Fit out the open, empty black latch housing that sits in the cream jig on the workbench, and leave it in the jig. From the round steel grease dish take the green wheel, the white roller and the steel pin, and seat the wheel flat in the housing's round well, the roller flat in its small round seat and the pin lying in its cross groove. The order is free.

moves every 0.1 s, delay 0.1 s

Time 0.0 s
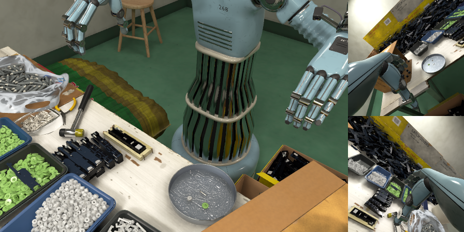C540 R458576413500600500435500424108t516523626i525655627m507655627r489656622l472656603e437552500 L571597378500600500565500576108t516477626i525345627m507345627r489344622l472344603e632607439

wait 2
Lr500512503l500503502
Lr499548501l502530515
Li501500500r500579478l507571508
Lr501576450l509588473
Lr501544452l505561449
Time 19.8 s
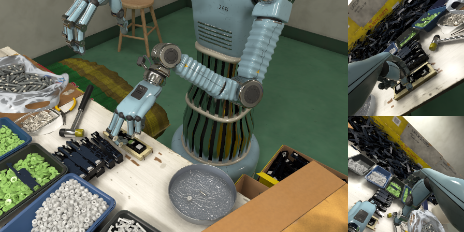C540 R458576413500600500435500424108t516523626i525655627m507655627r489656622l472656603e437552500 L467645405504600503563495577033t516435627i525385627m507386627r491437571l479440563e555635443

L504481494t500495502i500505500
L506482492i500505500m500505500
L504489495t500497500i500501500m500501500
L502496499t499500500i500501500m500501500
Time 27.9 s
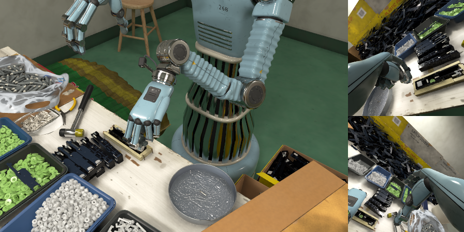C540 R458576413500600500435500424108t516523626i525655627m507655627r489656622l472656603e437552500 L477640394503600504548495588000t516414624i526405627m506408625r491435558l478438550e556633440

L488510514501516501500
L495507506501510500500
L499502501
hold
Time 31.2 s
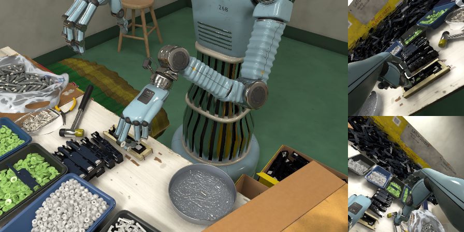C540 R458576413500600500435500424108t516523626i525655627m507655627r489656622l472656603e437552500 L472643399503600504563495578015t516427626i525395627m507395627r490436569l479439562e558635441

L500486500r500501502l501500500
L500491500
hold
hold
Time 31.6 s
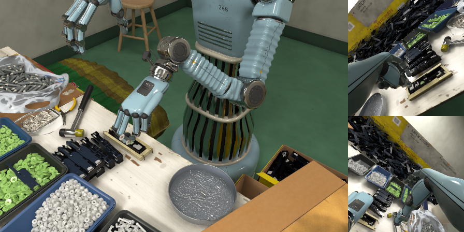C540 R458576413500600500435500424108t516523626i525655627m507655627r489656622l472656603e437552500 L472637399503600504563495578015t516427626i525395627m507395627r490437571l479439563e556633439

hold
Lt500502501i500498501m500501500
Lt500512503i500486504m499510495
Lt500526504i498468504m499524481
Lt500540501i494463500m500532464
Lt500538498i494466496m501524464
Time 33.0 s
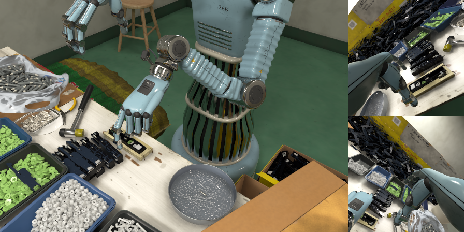C540 R458576413500600500435500424108t516523626i525655627m507655627r489656622l472656603e437552500 L473637398503600504560495580064t516472627i516351628m507431582r490437571l479439563e555632438

L519496484500483500500t500494500i500511500
L520497484500483500500i500511499
L520497484500483499500i500511500
L520498484500483499500t500496498i500512500
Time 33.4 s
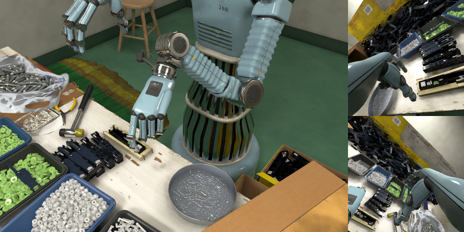C540 R458576413500600500435500424108t516523626i525655627m507655627r489656622l472656603e437552500 L481635391501600505535495594044t516460629i517367628m507431582r490437571l479439563e553632439

L520499484500483500500t500494499i500512500
L520499484500483500500t500489500i500512500
L521499483500483499500t500488500i500512500
L520499483500483499500t500488499i500511500
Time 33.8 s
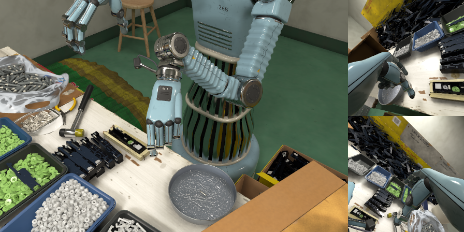C540 R458576413500600500435500424108t516523626i525655627m507655627r489656622l472656603e437552500 L489635385500600506513494599032t516454628i517380627m507430582r490437571l479439563e552631438

L520500484500483500500t500488499i500505500
L521501484500483500500t499488499i500503500
L520501484500483499500t499489501
L520501484500483499500i499500500e493496499
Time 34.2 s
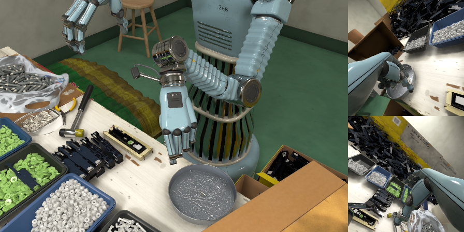C540 R458576413500600500435500424108t516523626i525655627m507655627r489656622l472656603e437552500 L499635377498600506484494598012t518439627i517391627m507430582r490437571l479439563e551629436

L520502484500483500500t498498500i500504499m500502498r500500499l501500499e492497501
L520503484500483500500i500501500m500501499r500500501l501500500
L520503483499483499500t498498499
L521504484499483499500t499492498r500500501e492495499
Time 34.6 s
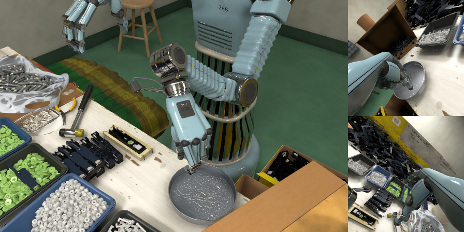C540 R458576413500600500435500424108t516523626i525655627m507655627r489656622l472656603e437552500 L507636370497600507459493591005t517434628i516393627m507430582r491437571l480439562e548627436

L520506485500483500500t499494498e489496502
L518509486500483500500t498499500
L515512488500484499500t499500500
L510512491499484500500
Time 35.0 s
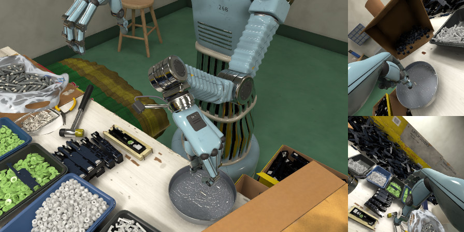C540 R457576413500600500435500424108t516523626i525655627m507655627r489656622l472656603e437552500 L516639363495600506437493577002t518430627i516393627m507430582r491437572l480439563e544625435

L506509496499486500500
L502504499t498500499
hold
L500499501500500500500t499500499
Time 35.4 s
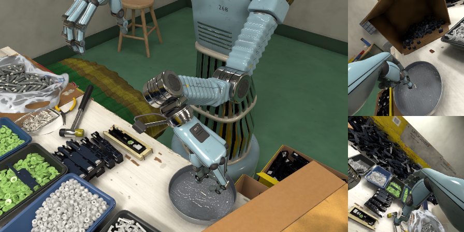C540 R457576413500600500435500424108t516523626i525655627m507655627r489656622l472656603e437552500 L519643360495600504423493564002t518430627i516393627m507431582r491437572l480439563e541622433

Lt499499500m500501500
Lt499500500m499501500
L500503500
L500511500
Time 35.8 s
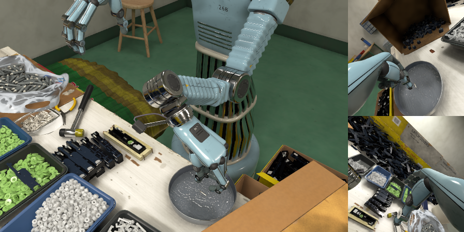C540 R458576413500600500435500424108t516523626i525655627m507655627r489656622l472656603e437552500 L519643360495600504423493564003t517431627i517393627m506430582r491437572l480439563e541622433

L500516500t500496499
L500515500t500498500
L500511501
L500507501
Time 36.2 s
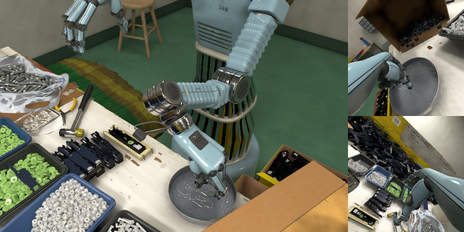C540 R458576413500600500435500424108t516523626i525655627m507655627r489656622l472656603e437552500 L519649360495600505423493564002t517430627i517392627m506430582r491437572l480439563e542623435

L500504500
hold
hold
Lt500496499i500504500
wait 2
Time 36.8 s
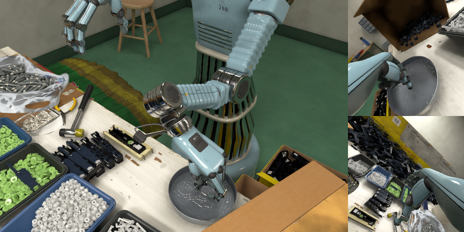C540 R458576413500600500435500424108t516523626i525655627m507655627r489656622l472656603e437552500 L519650360495600504423493564002t517430627i517393627m506431582r491437572l480439563e542624436

Li500504500
hold
hold
Lt499501501i500504500
Lt499504501
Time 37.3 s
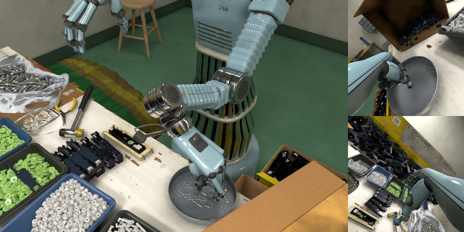C540 R458576413500600500435500424108t516523626i525655627m507655627r489656622l472656603e437552500 L519650360495600504423493564000t518427627i517395627m506431581r491437572l480439563e542624436

Li500505501
hold
Li500505500
Li500505500
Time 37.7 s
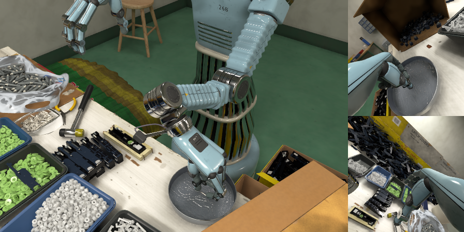C540 R458576413500600500435500424108t516523626i525655627m507655627r489656622l472656603e437552500 L519650360495600504423493564000t517430628i517397628m506432581r491437572l480439563e542624435

Li500505500
Li500505500
hold
Li500505500
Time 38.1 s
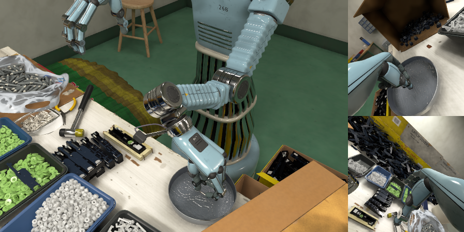C540 R458576413500600500435500424108t516523626i525655627m507655627r489656622l472656603e437552500 L519650360495600504423493564000t517431628i517399628m506432581r491437572l480439563e542624435

Li501505500
Lt499494499i500502499r500500499
Lt500492498i501503499m500499497r500500497l500500497
Lm500500496r500501496
Lt500493498i501504499r500500496l501500497
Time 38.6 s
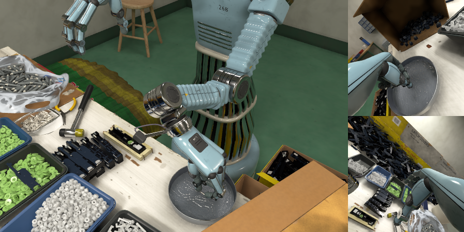C540 R458576413500600500435500424108t516523626i525655627m507655627r489656622l472656603e437552500 L519650360495600504423493564000t517426627i518400627m506431580r491437570l479439561e542624436

Lm500501496r500500497l501500497
Li500503500r500499497
Li499503500m501501497
Lt499497499i499503500m501501497l500500499
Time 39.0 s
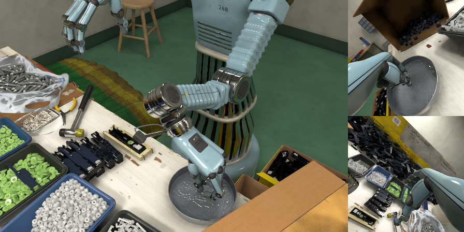C540 R457576413500600500435500424108t516523626i525655627m507655627r489656622l472656603e437552500 L519650360495600505423493564000t518422626i519403627m506431578r491437566l480439558e542624436

Lt499498499r499500499
Li500502500
Lt498497499i500503500m501502497
Lt499496499r500499499l501500499
L500499500i501504499m501501496r500499498
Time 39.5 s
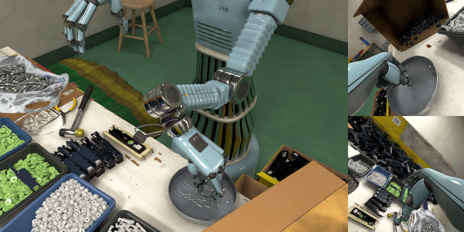C540 R458576413500600500435500424108t516523626i525655627m507655627r489656622l472656603e437552500 L519650360495600505423493564000t518422626i518403627m507431577r490437565l479439557e542624436

Li501505499l501500498
Lt499495498m500501496r500500498
L500499500t499494498i501506499m500501496r499500498l500499498
L500498500r499499497l500499497
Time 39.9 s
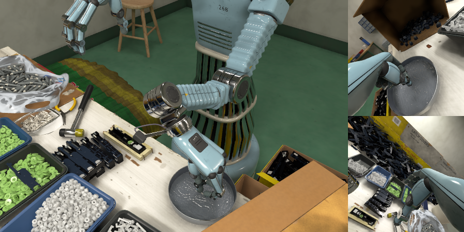C540 R458576413500600500435500424108t516523626i525655627m507655627r489656622l472656603e437552500 L519650360495600505423493564000t518422626i518403627m507430576r491437564l479439556e542624435

L501497500t499497499i500503499m501501496r499500497
L501496500r500499497l500500497
L500494500m501501496r500499497
L500490500m500501496
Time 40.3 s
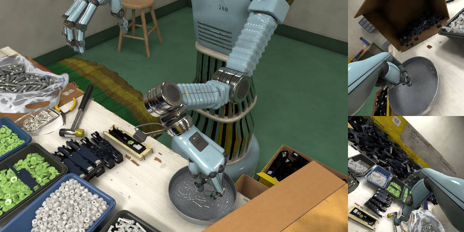C540 R458576413500600500435500424108t516523626i525655627m507655627r489656622l472656603e437552500 L519649360495600505423493564000t518422626i518403627m507429574r490437560l478438553e542624435

L500487501
L500487501
L500489501m500500496l501499499
L500493500
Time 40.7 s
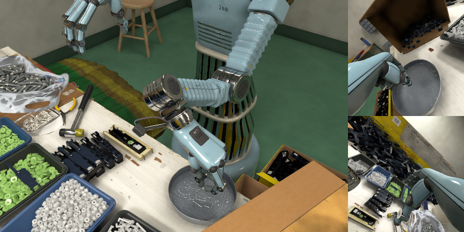C540 R458576413500600500435500424108t516523626i525655627m507655627r489656622l472656603e437552500 L519644360495600504423493564000t518422626i518403627m507429573r490436558l478438551e541623434

L500497500
hold
hold
L496497503500508500500
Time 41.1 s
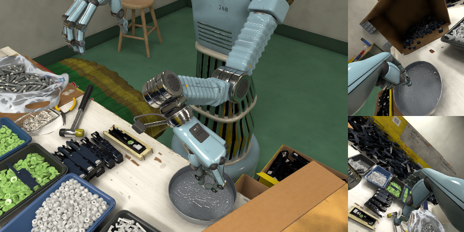C540 R457576413500600500435500424108t516523626i525655627m507655627r489656622l472656603e437552500 L519643360495600505423493564000t518422626i518403627m507428570r490436558l478437551e541622434

L491494507500516500500
L487494511500519500500m500501498
L483495514500519500500t499496498i500504498
L481496515500519500500t499494498i501506498
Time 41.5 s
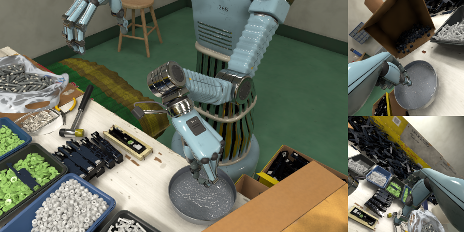C540 R458576413500600500435500424108t516523626i525655627m507655627r489656622l472656603e437552500 L514640364496600505440493580000t518422626i518403627m507428570r490436558l478437551e544626436

L480496515500519500500i501507498m500501498
L480496515500519500500t500492498i502508498m500501498e508507505
L481498516501519500500t500492497
L481498515501518500500t500491496i501508497
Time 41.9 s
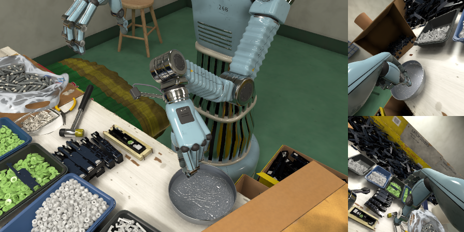C540 R457576413500600500435500424108t516523626i525655627m507655627r489656622l472656603e437552500 L506639370498600506465494594000t517423627i518404627m507428569r490436558l478437551e546630440

L480498515500518501500
L480498515500519501500t500494498i500505499m501502498r500499499
L481499515500519500500t500495499i501504499
L481499515500519500500t500494498i501505498
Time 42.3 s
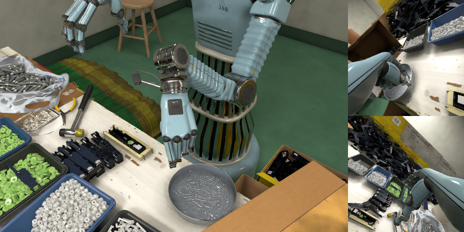C540 R458576413500600500435500424108t516523626i525655627m507655627r489656622l472656603e437552500 L497638377500600507493493600000t517422626i518403627m507429569r490435558l478437551e549632442

L480499516501519501500t500495498i501504499m500502498
L480499515501519501500t499494498i500505499e511500493
L480499515500518500500t499494498e513498489
L481500515500518500500t499493497i501507498e509500494
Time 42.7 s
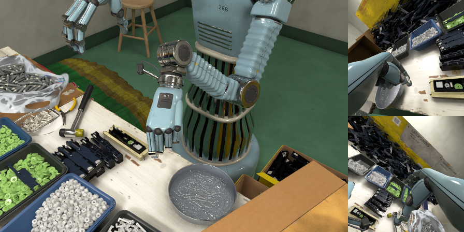C540 R457576413500600500435500424108t516523626i525655627m507655627r489656622l472656603e437552500 L488638383502600506521493597000t517423627i518404627m507429569r491435557l478437551e552634442

L481501516501519501500t500491496i502508497
L481503515501519501500
L482504514500519500500t500491497
L486506511500519500500i501509497
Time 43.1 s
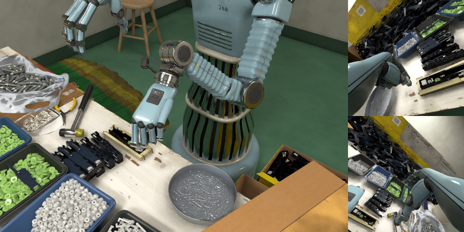C540 R458576413500600500435500424108t516523626i525655627m507655627r489656622l472656603e437552500 L480639390504600506548493587000t517422626i518403627m507429569r491435557l478437551e555634441

L491507507500517501500
L496505503501510501500
hold
Lt500492497i501507498
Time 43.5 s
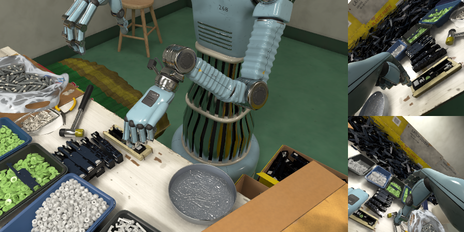C540 R458576413500600500435500424108t516523626i525655627m507655627r489656622l472656603e437552500 L476641393505600505565493576000t517423626i518404627m507429568r491435557l478437551e558634440

Lt499495498i500503499
L501500500t499496499i500502500
L501504500
L500507500
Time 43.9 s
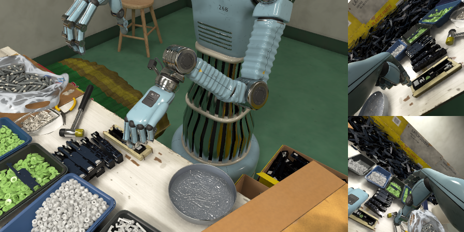C540 R458576413500600500435500424108t516523626i525655627m507655627r489656622l472656603e437552500 L476641393504600505564493576000t517422626i518405627m507429568r491435557l478437551e558634440

L500508500t499496498i500502499
L500506500t499503500i500502501m500503513r500502514l502502512
L501504500
L501503500t498502501m500501512
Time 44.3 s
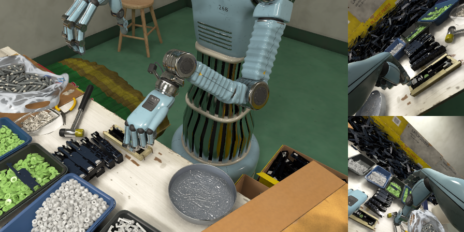C540 R458576413500600500435500424108t516523626i525655627m507655627r489656622l472656603e437552500 L476645393505600506564493576000t518423626i518404627m507431572r491437564l479439557e559635441

L500502500t498495500
Lt498495499
Lt499499499
Lt499491497i501502499
